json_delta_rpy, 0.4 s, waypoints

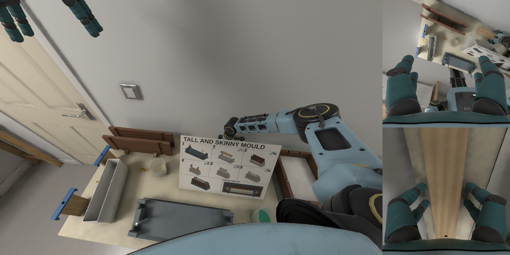R 486 -315 879, 5 -2 -100, -94 33 -6, 70, tips 19 -43 131, 19 43 131, -19 43 131, -19 -43 131. L 498 167 1503, 0 0 -100, 0 -100 0, 112, tips 19 66 131, 19 -66 131, -19 -66 131, -19 66 131. Base. Head -13 50. Camera 129 -19 1574, 62 -15 -77, -23 -97 0

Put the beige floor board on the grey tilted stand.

{"right": {"position": {"x": 0.6, "y": 0.0, "z": -3.6}, "rotation": {"roll": 0.0, "pitch": -0.2, "yaw": 0.0}, "thumb": {"thumb_x": 0.0, "thumb_y": -0.2, "thumb_z": 0.0}, "index": {"index_x": 0.0, "index_y": -0.3, "index_z": 0.3}, "middle": {"middle_x": 0.0, "middle_y": -0.3, "middle_z": 0.3}, "ring": {"ring_x": 0.0, "ring_y": 0.3, "ring_z": 0.3}}, "left": {"position": {"x": -0.1, "y": 0.2, "z": -0.1}}, "head": {"pan": 0.1, "tilt": -0.1}}
